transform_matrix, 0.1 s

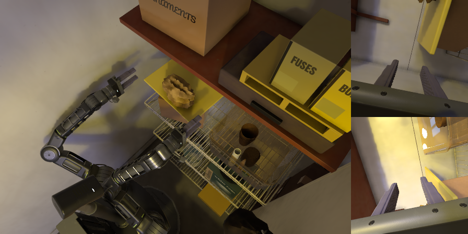R 534 -56 1345, 100 -7 0, 0 -1 -100, 50. L 535 398 1300, 100 -7 0, 0 0 -100, 51. Camera 137 -350 2322, 31 35 -88, 69 -72 -4
right matrix: -0.070 -0.002 0.998 0.534 -0.998 -0.005 -0.070 -0.056 0.005 -1.000 -0.002 1.345; gripper: 0.050
left matrix: -0.067 0.001 0.998 0.535 -0.998 0.001 -0.067 0.398 -0.001 -1.000 0.001 1.300; gripper: 0.051

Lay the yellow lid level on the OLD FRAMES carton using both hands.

right matrix: -0.069 0.000 0.998 0.534 -0.998 -0.005 -0.069 -0.056 0.005 -1.000 0.000 1.345
left matrix: -0.070 0.000 0.998 0.535 -0.998 0.001 -0.070 0.397 -0.001 -1.000 0.000 1.300
